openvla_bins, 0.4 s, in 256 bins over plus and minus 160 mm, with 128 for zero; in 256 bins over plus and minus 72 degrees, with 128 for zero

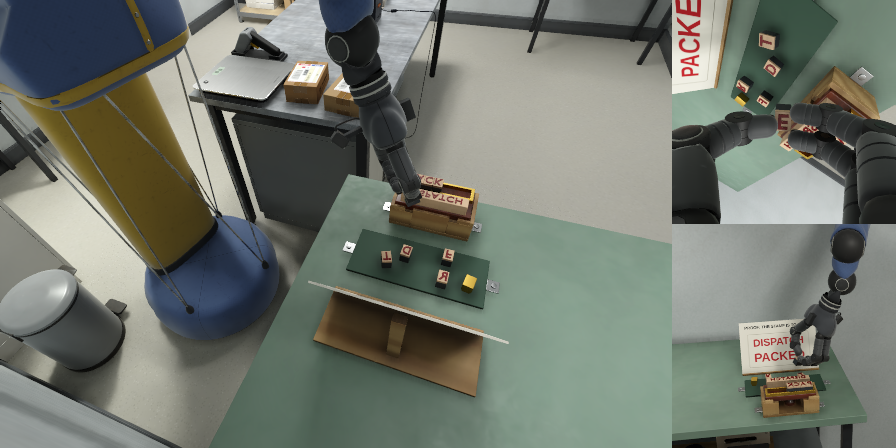R 129 -57 647, 40 77 50, -8 -51 85, 11, tips 0 -18 159, 15 15 160, -15 15 160. Base. Camera 589, -5 -64 -76

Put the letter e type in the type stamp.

150 116 136 154 177 160 0 128 128 128 128 128 128 128 128 128 128 128 128
